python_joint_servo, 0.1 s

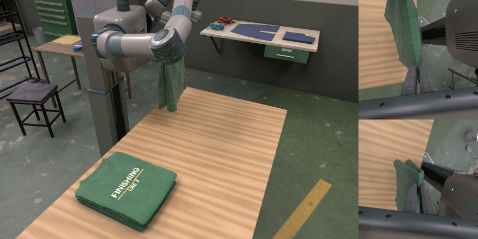R joints 102 31 -67 127 -45 101 17, 327 -110 429, -31 0 -95, -95 1 31, 8. L joints 146 23 -119 125 -27 70 160, 327 79 430, -31 0 -95, -95 0 31, 8. Torso joints 760. Base. Camera 744 -1250 872, -24 78 -57, 95 30 1
right.servo_j([1.786, 0.533, -1.165, 2.219, -0.790, 1.768, 0.301])
right.gripper.move(0.008)
left.servo_j([2.540, 0.395, -2.076, 2.175, -0.477, 1.214, 2.800])
left.gripper.move(0.008)
torso.move(0.760)
base.move(0.000, 0.000, 0.000)

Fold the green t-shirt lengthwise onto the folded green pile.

right.servo_j([1.787, 0.532, -1.165, 2.218, -0.789, 1.768, 0.300])
right.gripper.move(0.005)
left.servo_j([2.541, 0.395, -2.077, 2.176, -0.477, 1.215, 2.802])
left.gripper.move(0.005)
base.move(-0.008, -0.038, -0.010)
